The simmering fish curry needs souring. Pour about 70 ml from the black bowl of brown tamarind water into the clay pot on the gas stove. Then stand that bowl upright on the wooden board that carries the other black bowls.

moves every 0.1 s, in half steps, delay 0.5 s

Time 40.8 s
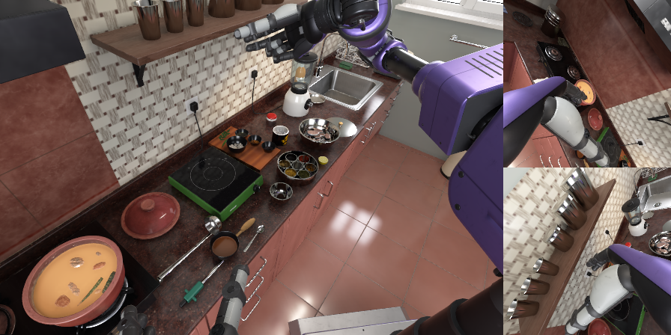C544 R502570473406534499515544589168t526481716i541682718m511683719r483570616l463569605e633591518 L480611292489527596589460522168t526518716i537318718m507317719r478316713l451319680e588646153

hold
Re484462501
hold
hold
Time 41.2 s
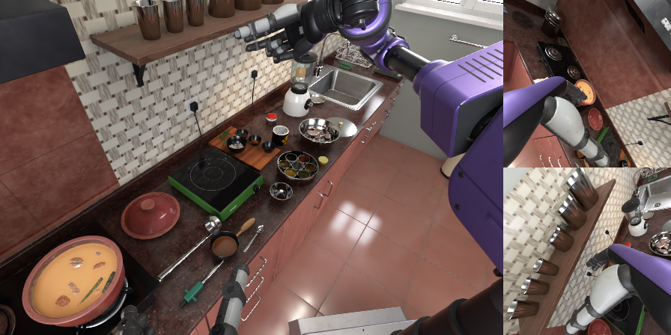C544 R502570473406533499515544589168t526481716i541682718m511683719r483570616l463569605e635588519 L480611292489526596589460522168t526518716i537318718m507317719r478316713l451319680e588646153

Re486466502
hold
hold
Re483466502
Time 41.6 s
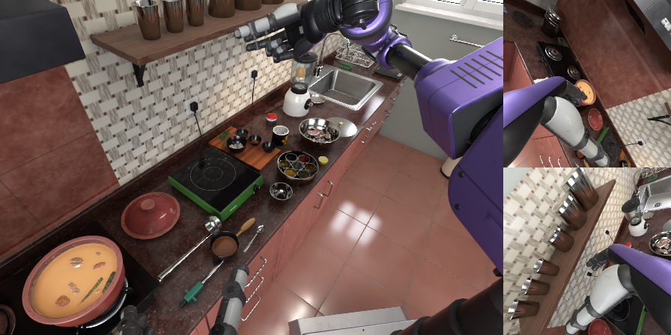C544 R502570473406534499515543589168t526481716i541682718m511683719r483570616l463569605e636587519 L480611292489527596589460522168t526518716i537318718m507317719r478316713l451319680e588646153

hold
hold
R500502497496500501500t500502501i500497501m500498500
R495508494491498502500t500510502i500492501m500490500
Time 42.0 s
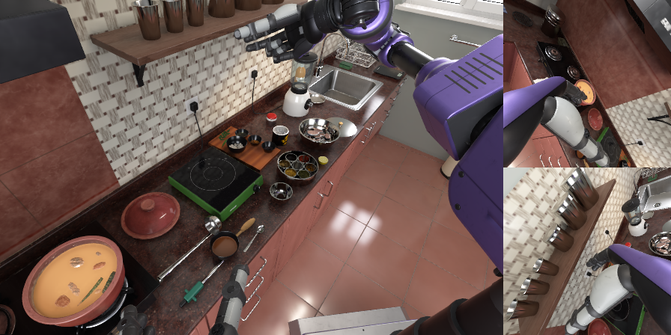C544 R502570473406534499515544589168t526481716i541682718m511683719r483570616l463569605e637585519 L480611292489526596589460522168t526518716i537318718m507317719r478316713l451319680e588646154

R488520489484496503500t500511502m500488500
R481532485477492504500t500506500i500495500m500495500
R474544480467490508500t500503500i500496500m500496500
R469554474457490509500i500498500
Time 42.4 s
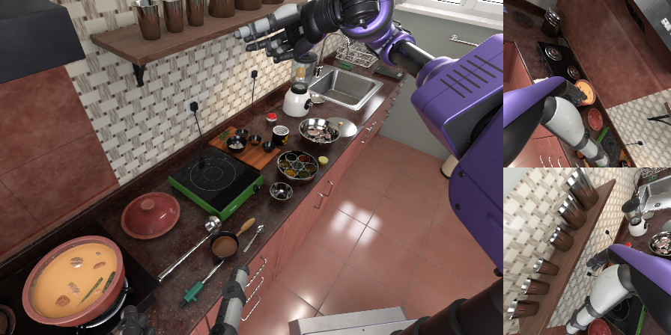C544 R502570473406534499514544589168t526481716i541682718m511683719r483570616l463569605e638583520 L480611292489527596589460522168t526518716i537318718m507317719r478316713l451319680e588646153

R468560470448490511500t500512502i500495501m500492500r499501496l500500496
R469562466443490511500t500504500i500499500m500498500r499500500l500500499
R474558465438490512500t500510501i500495501m500496500r500501497l500500497
R479554465437492511500t499494499i500501499m500503500r500500502l500500502
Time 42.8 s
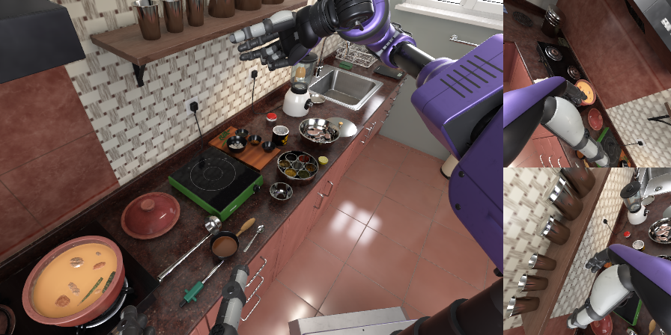C544 R497576469405530491510556582154t527492718i541673720m511673719r483570616l463569605e640586520 L480611292489527596589460522168t526518716i537318718m507317719r478316713l451319680e588646153

R481552464437492511500m500503500r500500502e522524494
R481548461439494509500
R484546461440494508500l501500501
R487542458440494508500
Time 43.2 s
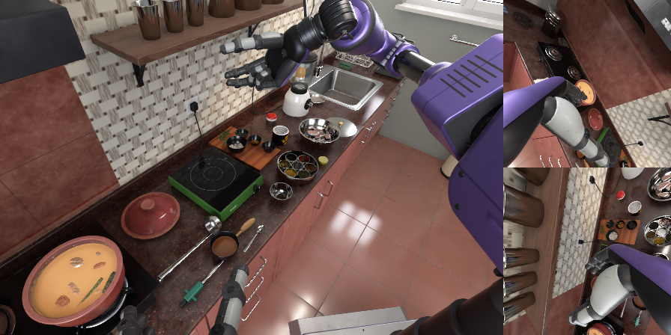C544 R487590460404512476499588548141t527500719i541668720m511667719r482570614l463569602e650597518 L480611292488527596589460522168t526518716i537318718m507317719r478316713l451319680e588646153

R488542457439496507500e495512497
R487540455437496505500e490506501
R488538454439496504500e479506500
R491538451439496504500e473508500
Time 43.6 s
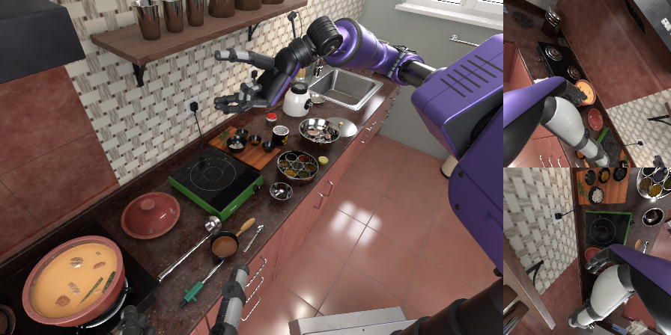C544 R482598452404494474492599507148t526495718i541669719m511670719r483570615l462569604e657605517 L480611292488527596589460522168t526518716i537318718m507317719r478316713l451319680e588646154

R494538452439496504500e467512500
R495538453440496502500
R497536455442496501500
R498534453442494501500e458536486
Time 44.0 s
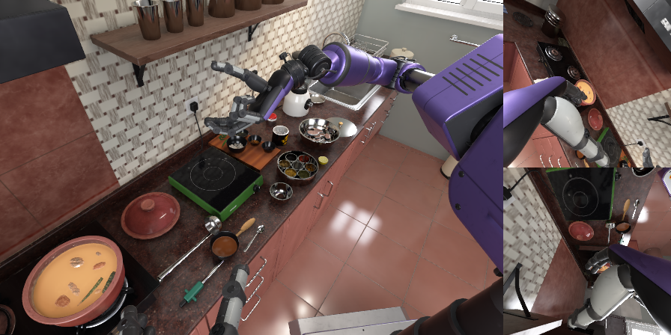C544 R477606442405476482485590460149t526494718i541670719m511670719r483570616l463569604e662614514 L480611292488527596589460522168t526518716i537318718m507317719r478316713l451319680e588646154

R501534450442494501500e460538482
R503536452441494500500e461552471
R503536449441496500500e464564460
R503536452439498498500e466564453
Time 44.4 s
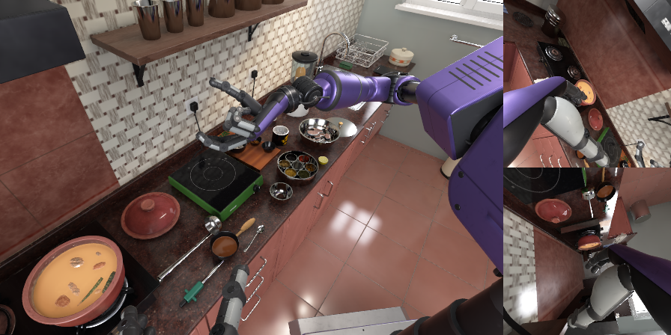C544 R474614432406466500480556419149t526494718i541670719m511670719r483570616l463569604e661634506 L480611292488527596589460522168t526518716i537318718m507317719r478316713l451319680e588646154

R507534448438496499500e466564444
R508542455438500499500e472564439
R508536458439500501500e467548451
R508540464441502500500e472556436
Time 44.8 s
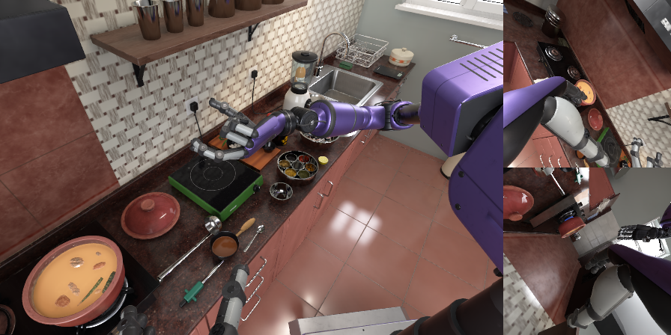C544 R473621426406468515479518404149t526494718i541670719m511670719r483570616l463569604e661651494 L480611292488527596589460522168t526518716i537318718m507317719r478316713l451319680e588646154

R509542465441502500500e476560422
R512544468441504500500
R511544471441506500500
R511544474441508500500
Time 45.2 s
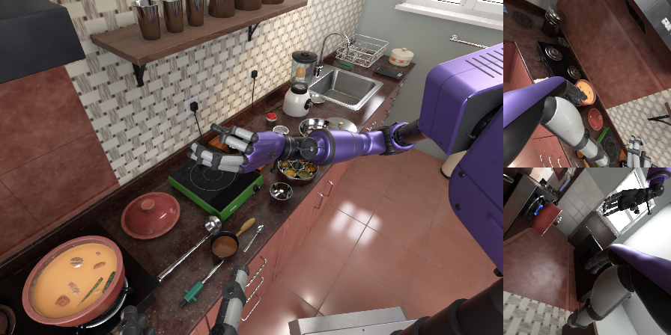C544 R473630418407479530476471407149t526494718i541670719m511670719r483570616l463569604e662670477 L480611292489526596589460522168t526518716i537318718m507317719r478316713l451319680e588646153

R511546477441510500500
R511548477441510500500
R511548479440514502500
R511546482440516502500e467534395
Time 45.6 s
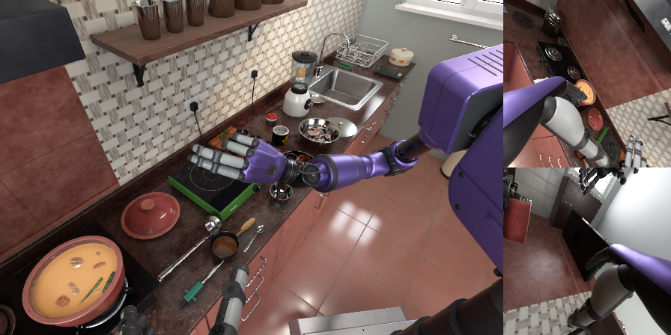C544 R475641411408496540474432432149t526494718i541670719m511670719r483570616l463569604e663683460 L480611292489527596589460522168t526518716i537318718m507317719r478316713l451319680e588646154

R510548481442518501500e448522439
R508548485442520501500e434516460
R506550486442520498500e424514460
R508550485442522498500e417514459
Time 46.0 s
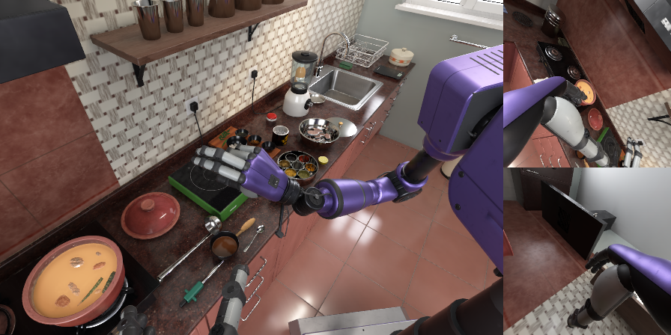C544 R477654406412518544471407479149t526494718i541670719m511670719r483570616l463569604e666696428 L480611292489527596589460522168t526518716i537318718m507317719r478316713l451319680e588646154

R507550483444524497500e409512455
R507552483444526497500e405508454
R508552482445528496500e399504451
R511552479445530493500e396500450
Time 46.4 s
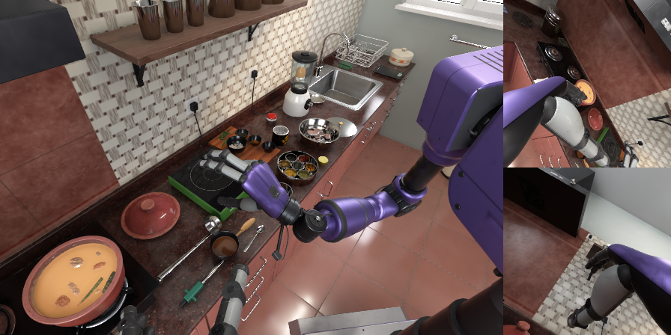C544 R479666403416535542475407527149t526494718i541670719m511670719r483570616l463569604e658699420 L480611292489527596589460522168t526518716i537318718m507317719r478316713l451319680e588646154

R513554475445532493500e398498443
R514554474447532491500e421500409
R519558467447534489500e446500371
R524556457447534489500e455494357
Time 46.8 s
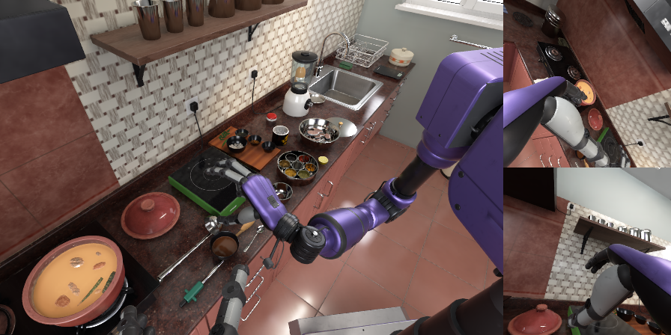C544 R481677399421549538485425564149t526494718i541670719m511670719r483570616l463569604e647700416 L480611292488527596589460522168t526518716i537318718m507317719r478316713l451319680e588646154

R528550451454532488500e444488389
R530546452461530487500e431486433
R523536460468524488500e431484462
R519528467474518489500e439486474
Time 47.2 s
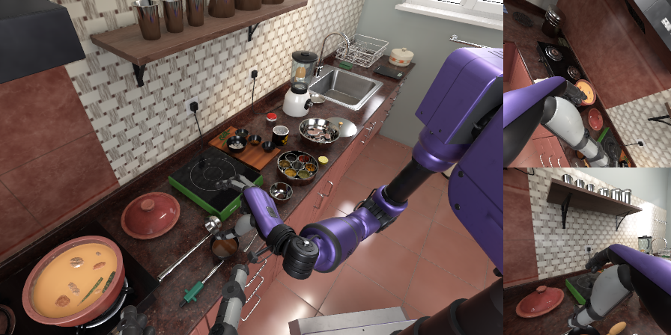C544 R485692392431565530505463593149t526494718i541670719m511670719r483570616l463569604e633701398 L480611293489527596589460522168t526518716i537318718m507317719r478316713l451319680e588646154

R514516477482510492500e455488476
R509510486488506492500
hold
R501500499
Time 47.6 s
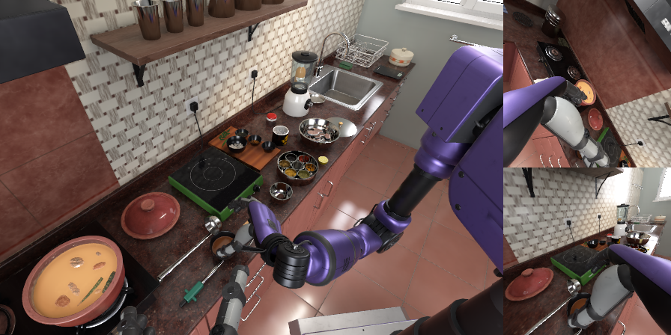C544 R492703382440576523526492596149t526494718i541670719m511670719r483570616l463569604e626699383 L480611292488527596589460522168t526518716i537318718m507317719r478316713l451319680e588646153

hold
hold
R501498501
hold
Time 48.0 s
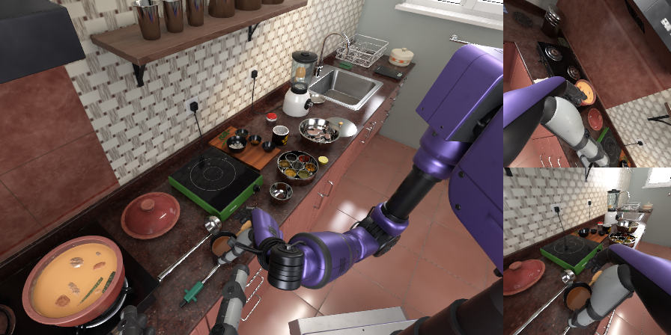C544 R494706378444580519532500595149t526494718i541670719m511670719r483570616l463569604e623698379 L480611292489527596589460522168t526518716i537318718m507317719r478316713l451319680e588646153

hold
R503496503
hold
hold
hold
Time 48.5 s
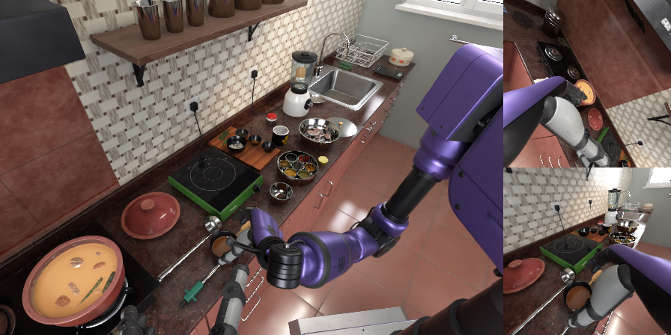C544 R494707378444581519532500595149t526494718i541670719m511670719r483570616l463569604e623698379 L480611292489526596589460522168t526518716i537318718m507317719r478316713l451319680e588646153

R500506500t500506500i500492500m500492500
R494518503t500510500i500487500m500488500e475496509
R487534506t500510499i500487500m500488500e467496529
R481548509t500509499i500487500m500488500e470496530
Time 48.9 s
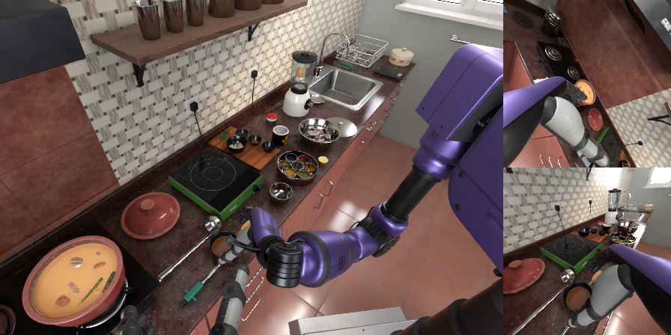C544 R494706378444581518531500595149t526494718i541670719m511670719r483570616l463569604e623698379 L480611292489526596589460522168t526518716i537318718m507317719r478316713l451319680e588646153

R481556509t500510500i500487500m500488500e481496515
R487552506t500512500i500487500m500488500e489498502
R493538504t500512500i500488500m500488500
R497524503t500498500i500495500m500488500
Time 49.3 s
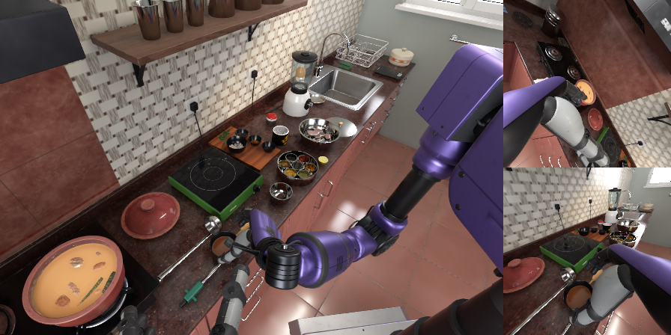C544 R493709378444581519532500595131t526502718i541659719m511660719r483570616l463569604e622698381 L480611292489527596589460522168t526518716i537318718m507317719r478316713l451319680e588646153

Rt500503500i500496500m500500499r500500499l500500499
Rt500511500i499495500m500502499r500500495l501500495
R501498499t501518499i499494499m500500499l501501495
Rt501516500i499493500m500496500r500500495l502501496
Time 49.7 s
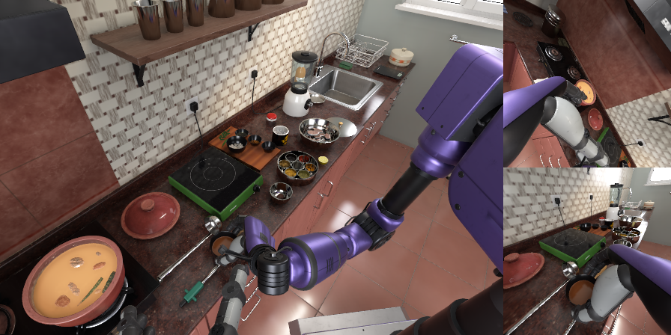C544 R488721380444581520532499595103t526515718i541644719m511645719r483570616l463569604e621698385 L480611292488527596589460522168t526518716i537318718m507317719r478316713l451319680e588646154

Rt502517499i499487499m500492499r500501495l501501496
Ri499486499m500492499r500501495l501501496
Rr500501495l500501496
Rt502517499r500501495l500501496
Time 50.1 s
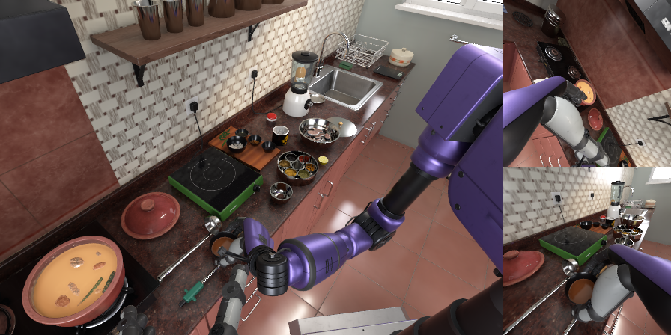C544 R488723380444581519532500595098t526517718i541642719m511641718r483570612l463569601e622699386 L480611292489527596589460522168t526518716i537318718m507317719r478316713l451319680e588646154

hold
Rr499501495l500501496
hold
R501498499r499502497l500501497
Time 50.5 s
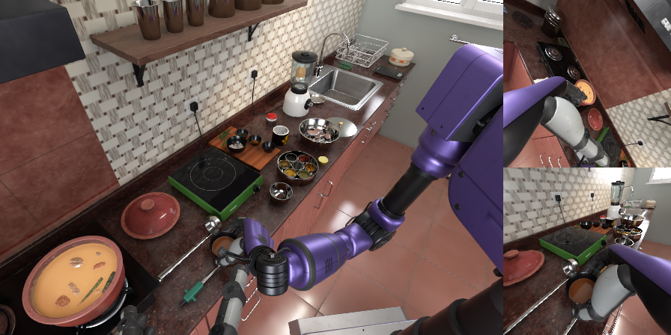C544 R488724380444581519531500595096t526518718i541642719m511639719r483571605l463571595e622699385 L480611292489527596589460522168t526518716i537318718m507317719r478316713l451319680e588646153

hold
Rr500503499l500501499
hold
hold
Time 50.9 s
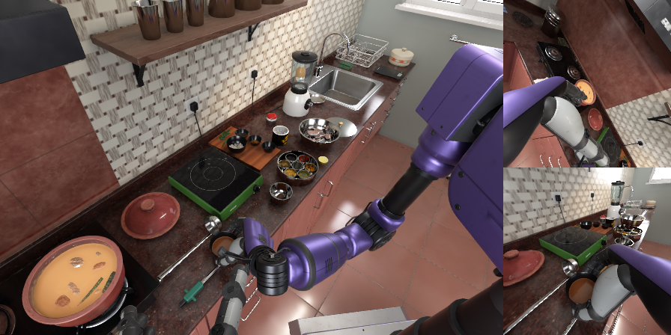C544 R488724380444581519531500595096t526518718i541642719m511639719r483572600l462572590e622699385 L480611292489527596589460522168t526518716i537318718m507317719r478316713l451319680e588646153

R503494500
R503490500
R503478500
R500466500
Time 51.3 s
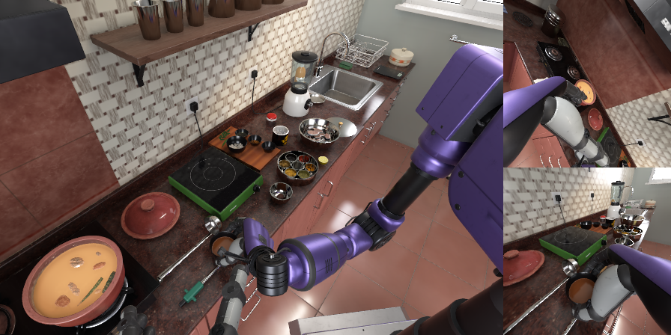C544 R488724380444581519531500595096t526518718i541642719m511639719r483574598l461573589e622699385 L480611292489527596589460522168t526518716i537318718m507317719r478316713l451319680e588646153

R496452498500496500500
R489442497500492500500e456488505
R475430496500486500500e447486513
R459426494500478500500e442486517
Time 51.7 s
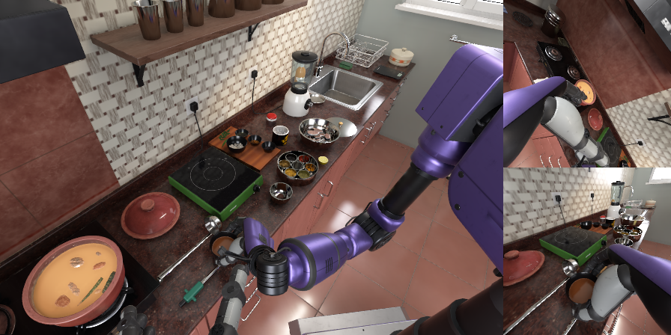C544 R488722380444581519531500595096t526518718i541642719m511639719r483575598l461573589e622699385 L480611292489527596589460522168t526518716i537318718m507317719r478316713l451319680e588646153

R447430489500470500500e442486522
R438434485500466503500e443484529
R437436487500464503500e446482532
R436438485500462503500e447480534
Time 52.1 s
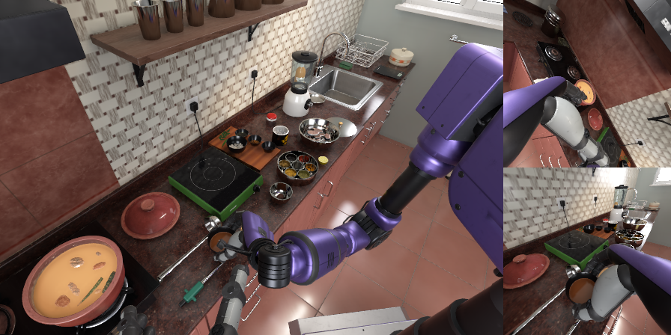C544 R485710379443581515525500597096t526518718i541642719m511639719r483575598l461573589e616697387 L480611292489526596589460522168t526518716i537318718m507317719r478316713l451319680e588646153

R436438485500462503500e447478537
R436440485498462504500e446476538
R434438487498462504500t503518499r499501499
R433438488498462504500
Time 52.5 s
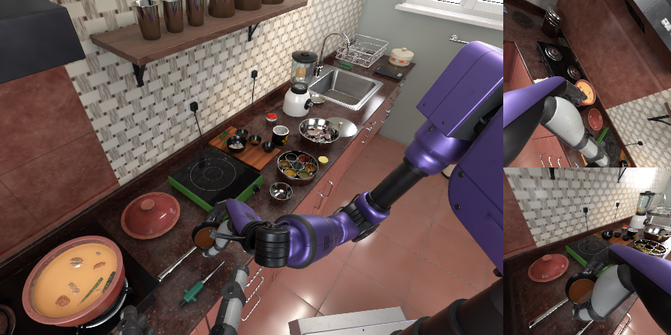C544 R473697375442582502504500600096t526518718i541642719m511639719r483575598l461573589e609696392 L480611292489526596589460522168t526518716i537318718m507317719r478316713l451319680e588646153

R434438487498462504500
R434438487498462507500e443466541
R433438485498462507500e441462542
R433438488497462505500e440458535
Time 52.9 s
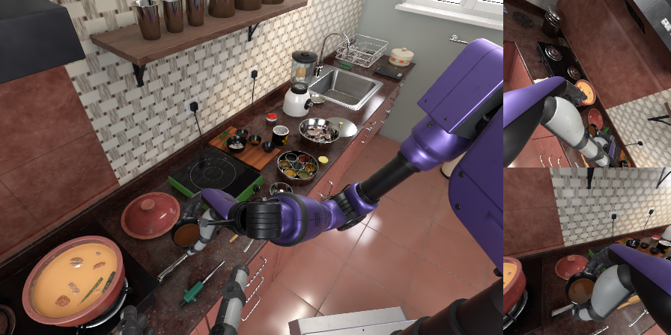C544 R457684370445582484472500596096t526518718i541642719m511639719r483575598l461573589e595690402 L480611292488527596589460522168t526518716i537318718m507317719r478316713l451319680e588646153

R431440486497464505500e440454529
R431446486497464505500
R431456486497464505500
R431466486497464505500
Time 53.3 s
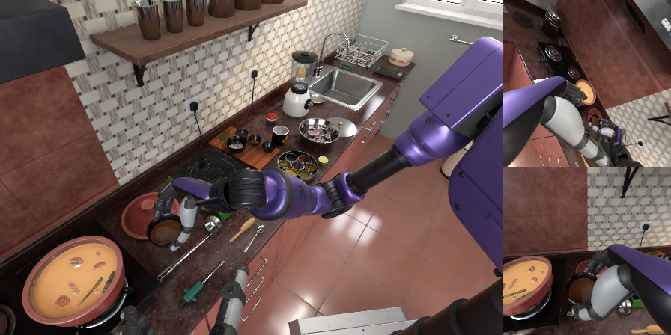C544 R444673366451582471449500586096t527518718i541642719m511639719r482575598l461573589e586685408 L480611292488527596589460522168t526518716i537318718m507317719r478316713l451319680e588646153

R431476486498466507500
R431484486497466508500
R431490486495468507500
R431494489495470507500
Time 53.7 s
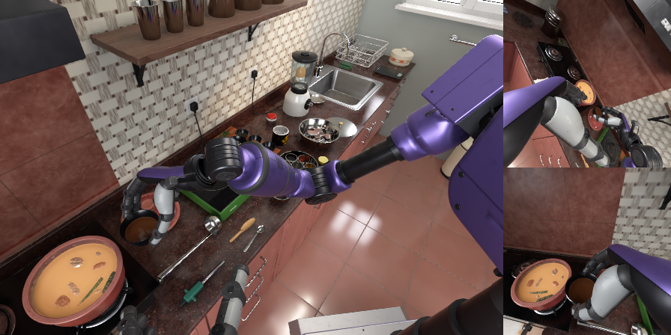C544 R427661361465583456423502564096t527518718i541642719m511639719r482575598l461573589e570672417 L480611292488527596589460522168t526518716i537318718m507317719r478316713l451319680e588646153

R434498487494472508500
R440500487495476510500
R448502490497482508500
R458502492497486508500
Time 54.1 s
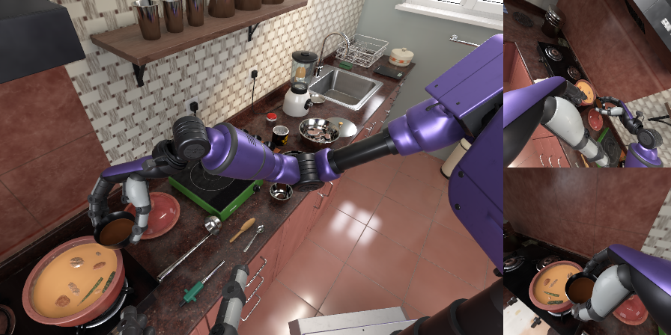C544 R414659356479583448409502541096t527518718i541642719m511639719r482575598l461573589e561663420 L480611292488527596589460522168t526518716i537318718m507317719r478316713l451319680e588646153

R469502493497492508500
R480502496498498507500
R490500498501502507500
R497498500
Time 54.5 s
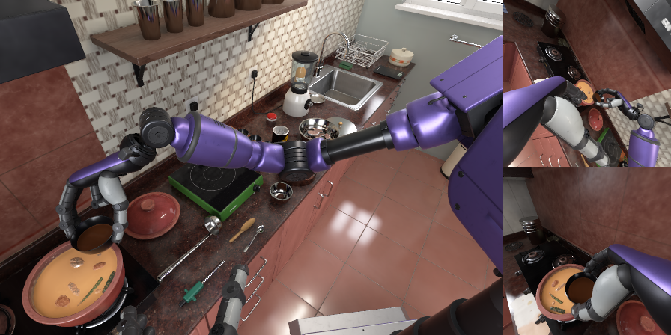C544 R399659352495582442401504513096t527518718i541642719m511639719r482575598l461573589e547647420 L480611292488527596589460522168t526518716i537318718m507317719r478316713l451319680e588646153

R501498499
hold
hold
hold
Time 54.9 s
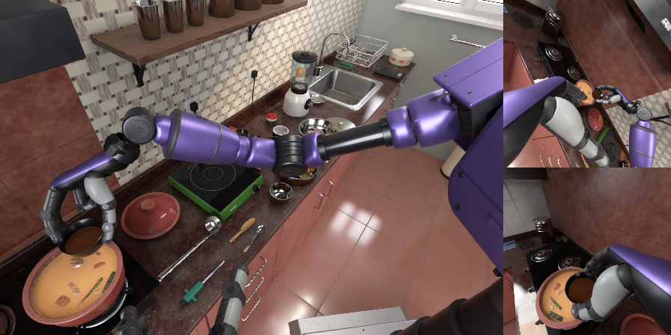C544 R393660351499581441400502505096t527518718i541642719m511639719r482575598l461573589e543641418 L480611292488527596589460522168t526518716i537318718m507317719r478316713l451319680e588646153

hold
hold
R504496502
hold
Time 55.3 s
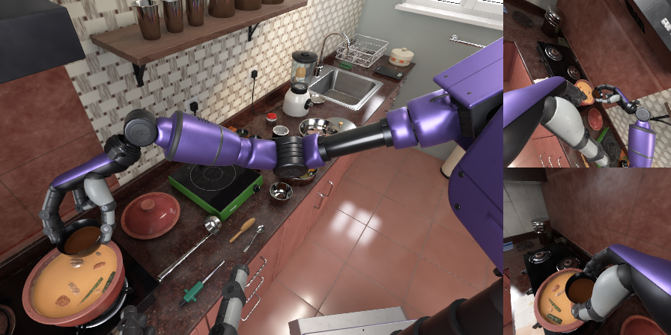C544 R393660351496581442400500507096t527518718i541642719m511639719r482575598l461573589e544643418 L480611292489527596589460522168t526518716i537318718m507317719r478316713l451319680e588646153

R504494502
hold
hold
hold
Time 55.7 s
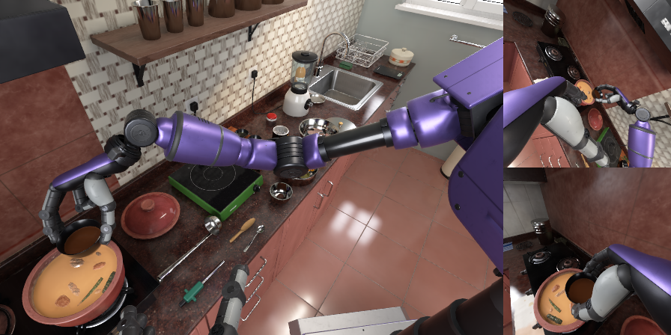C544 R393660351496581442400500507096t527518718i541642719m511639719r482575598l461573589e544643418 L480611292489527596589460522168t526518716i537318718m507317719r478316713l451319680e588646153

R499494501504500499500
R496490501511500501500
R499486499520498501500
R503486495526500499500
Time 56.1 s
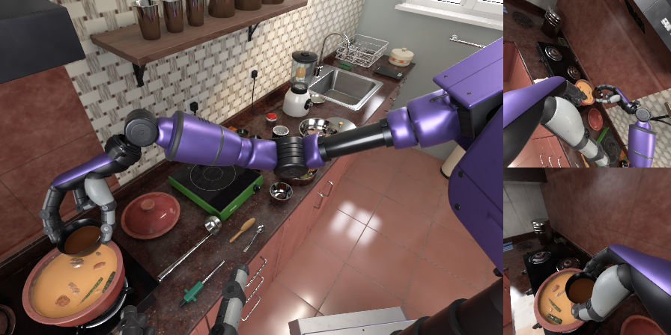C544 R393660351496581442400500507096t527518718i541642719m511639719r482575598l461573589e544643418 L480611292489527596589460522168t526518716i537318718m507317719r478316713l451319680e588646153

R503486492531500499500
R502486490536500498500
R502488487534500496500t501518499
R502488487531498499500
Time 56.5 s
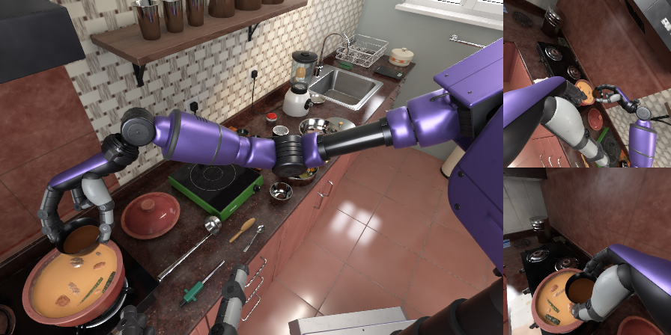C544 R392659351496584446400500507096t527518718i541642719m511639719r482575598l461573589e543641417 L480611292489527596589460522168t526518716i537318718m507317719r478316713l451319680e588646153

R503490489528498499500
R503492492526500499500
R503494492518498500500
R503494489514498501500
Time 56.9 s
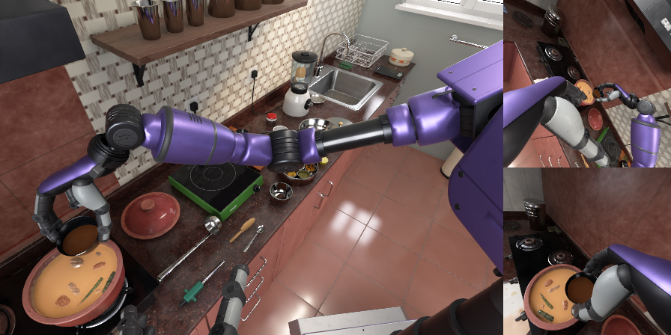C544 R392658351498594467400500507096t527518718i541642719m511639719r482575598l461573589e538634414 L480611292489526596589460522168t526518716i537318718m507317719r478316713l451319680e588646153

R503496492513498499500
R503494495513500499500
R502494493513500499500
R503494492513498502500
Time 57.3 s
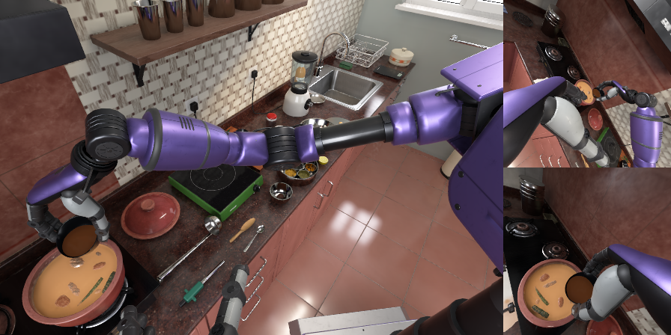C544 R392658350499599488400500507096t526518718i541642719m511639719r482575598l461573589e533625407 L480611292489527596589460522168t526518716i537318718m507317719r478316713l451319680e588646153

R505494490514498501500
R505494493513500499500
R503494492513500499500
R503496492513500499500
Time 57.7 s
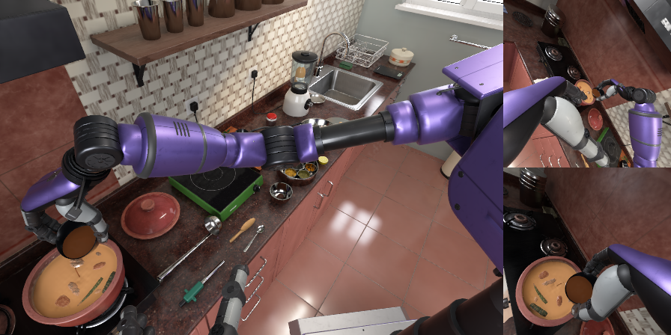C544 R392657349500600497400500507096t526518718i541642719m511639719r482575598l461573589e532622404 L480611292489527596589460522168t526518716i537318718m507317719r478316713l451319680e588646153

R503494492511500501500
R503494492513500502500
R505496493514500501500
R503496492513498499500
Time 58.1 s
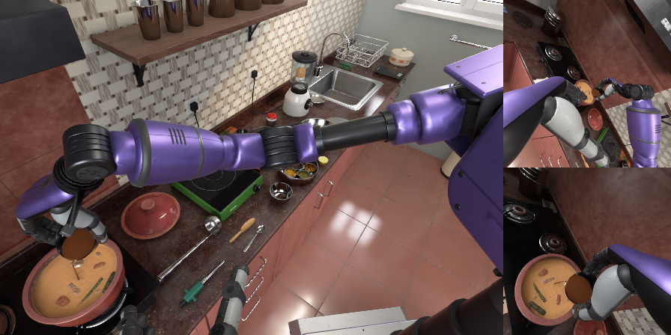C544 R392657348501600509400500506096t526518718i541642719m511639719r482575598l461573589e530618399 L480611292489527596589460522168t526518716i537318718m507317719r478316713l451319680e588646153

R503494492510498499500
R503494495508500500500
R504496496507500502500
hold
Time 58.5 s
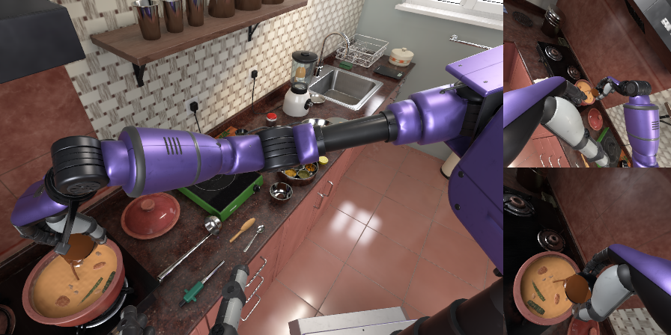C544 R392657347501598519400500507096t526518718i541642719m511639719r482575598l461573589e529615394 L480611292489527596589460522168t526518716i537318718m507317719r478316713l451319680e588646153

hold
R506498500500500500500
hold
R504496499
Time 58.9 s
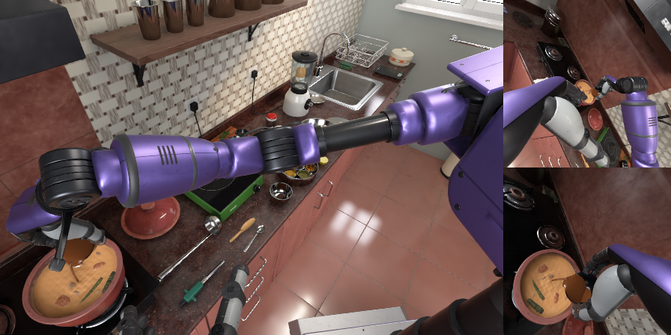C544 R392657346502597525400500507096t526518718i541642719m511639719r482575598l461573589e528612390 L480611292489526596589460522168t526518716i537318718m507317719r478316713l451319680e588646153

hold
hold
hold
hold
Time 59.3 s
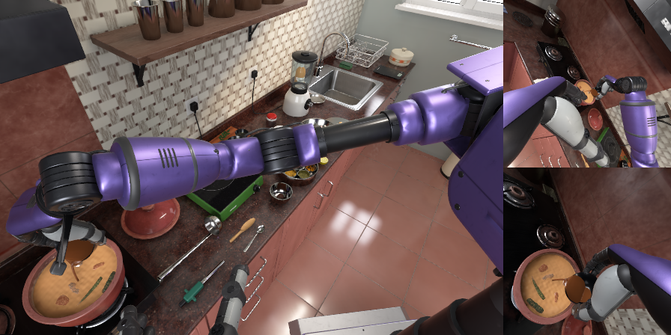C544 R392657346501596526400500506096t526518718i541642719m511639719r482575598l461573589e528612390 L480611292489527596589460522168t526518716i537318718m507317719r478316713l451319680e588646153

R503496500
hold
hold
hold
